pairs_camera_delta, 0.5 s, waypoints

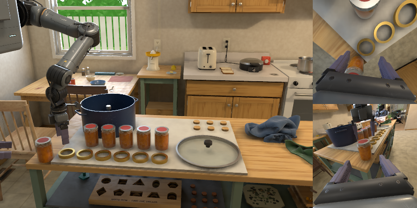R -621 192 1167, 89 5 45, 42 31 -85, 84. L -417 148 1236, 0 94 35, 54 29 -79, 85. Base. Camera 665, 0 -94 -34

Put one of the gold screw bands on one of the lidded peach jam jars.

R: position x=+0 y=+0 z=+0 | L: position x=+8 y=+34 z=+15 rotation rx=-0.1 ry=+0.0 rz=-0.1 | base forward=+0 left=+0 turn_left=+0.0
